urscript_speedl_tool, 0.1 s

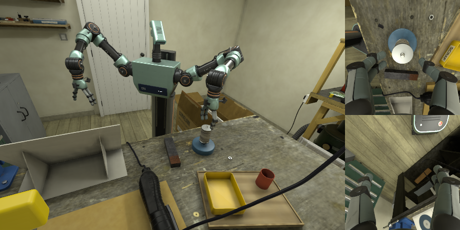R -552 490 928, 0 100 0, 95 0 -30, 126, tips 0 -75 146, 12 74 147, -12 74 147. L 213 451 687, 1 100 0, 26 0 -96, 70, tips 0 44 146, 12 -43 147, -12 -43 147. Base. Camera 636, 3 52 85, 100 -6 0

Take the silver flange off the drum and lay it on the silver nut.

speedl(in_tool([0.000, 0.000, 0.000, 0.00, 0.00, 0.00]), a=5) # right
rq_move(0) # right
set_thumb([0.000, 0.000, 0.000]) # right
set_index([0.000, 0.000, 0.000]) # right
set_middle([0.000, 0.000, 0.000]) # right
speedl(in_tool([0.000, -0.002, 0.054, 0.00, 0.00, 0.00]), a=5) # left
rq_move(125) # left
set_thumb([0.000, -0.029, 0.000]) # left
set_index([0.000, 0.027, 0.000]) # left
set_middle([0.000, 0.027, 0.000]) # left
set_base([0.000, 0.000, 0.00])
